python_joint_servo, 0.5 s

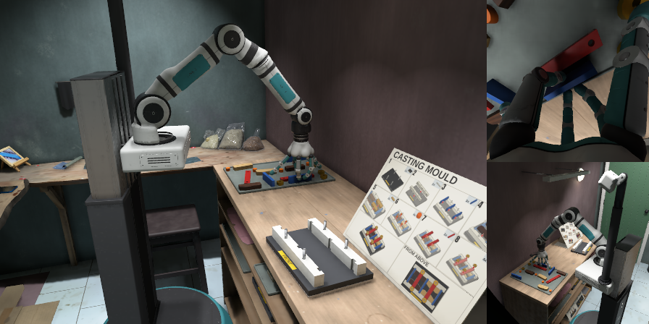R joints -14 46 95 0 39 90, 609 137 37, 0 0 -100, 24 -97 0, 22, tips 0 -19 147, 109 -35 132, 11 16 146, -11 15 147, -112 -36 130. Torso joints 713. Base. Camera 295 -1234 584, 6 94 -33, 100 -7 -3
arm.servo_j([-0.242, 0.795, 1.667, 0.007, 0.677, 1.564])
arm.gripper.move(0.022)
arm.move_thumb(0.000, -0.019, 0.147)
arm.move_index(0.109, -0.035, 0.132)
arm.move_middle(0.011, 0.016, 0.146)
arm.move_ring(-0.011, 0.015, 0.147)
arm.move_little(-0.112, -0.036, 0.130)
torso.move(0.713)
base.move(0.000, 0.000, 0.000)

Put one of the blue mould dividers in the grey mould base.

arm.servo_j([-0.241, 0.800, 1.665, 0.007, 0.673, 1.563])
arm.gripper.move(0.015)
arm.move_thumb(0.000, -0.014, 0.147)
arm.move_index(0.113, -0.037, 0.129)
arm.move_middle(0.008, 0.012, 0.146)
arm.move_ring(-0.008, 0.011, 0.147)
arm.move_little(-0.113, -0.037, 0.129)
